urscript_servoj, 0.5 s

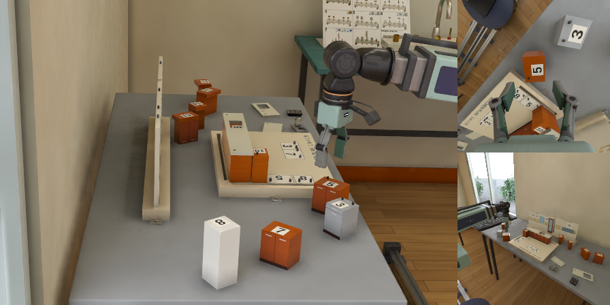R joints -2 97 18 13 0 -97 -136, 537 19 102, 0 0 -100, 67 74 0, 70. Torso joints 662. Camera 896 1551 717, -8 -93 -37, -100 6 5
servoj([-0.0402, 1.7001, 0.018, 0.013, -0.0037, -1.6965, -2.3706])
rq_move(70)
set_torso([0.662])

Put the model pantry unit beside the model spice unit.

servoj([-0.0593, 1.6673, 0.013, 0.008, -0.0030, -1.6642, -2.3834])
